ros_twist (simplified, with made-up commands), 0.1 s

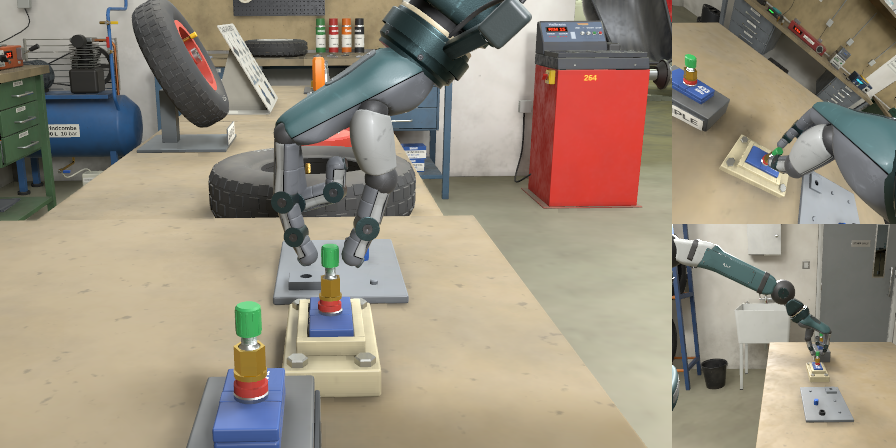R 620 -148 85, 6 10 -99, 90 -43 1, 7, tips 15 31 124, 15 62 126, 7 44 64. Camera 787 335 240, -32 -91 -26, -94 34 -1

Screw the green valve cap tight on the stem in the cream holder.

twist: {linear: {x: 0.000, y: 0.000, z: 0.000}, angular: {x: -1.21, y: 0.08, z: 1.73}}
gripper: {position: 0.008}
thumb: {thumb_x: 0.000, thumb_y: 0.000, thumb_z: 0.000}
index: {index_x: 0.000, index_y: 0.000, index_z: 0.000}
middle: {middle_x: 0.000, middle_y: 0.009, middle_z: -0.007}
